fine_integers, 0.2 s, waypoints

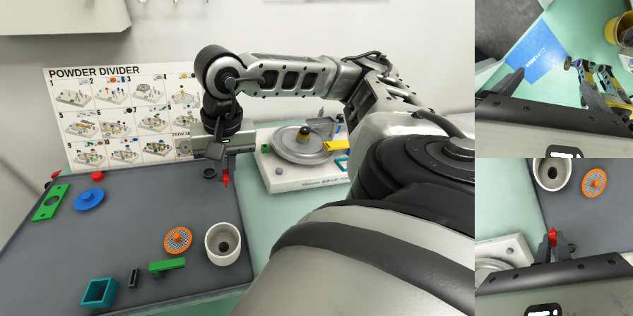R 303 -245 128, 0 0 -100, 59 80 0, 13. L 215 440 197, 0 0 -100, 0 -100 0, 110. Base. Head -47 42. Camera 97 -61 422, 51 -55 -67, -73 -68 0
30311,-24510,12774,9826,29830,70,1285,21530,43994,19743,-31408,-5,-13,11000,0,0,0,-8227,7319

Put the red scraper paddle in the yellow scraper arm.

25272,-38324,14385,9843,29827,-14,42,21498,43985,19752,-31399,-3,-9,11000,0,-1,3,-8227,7320
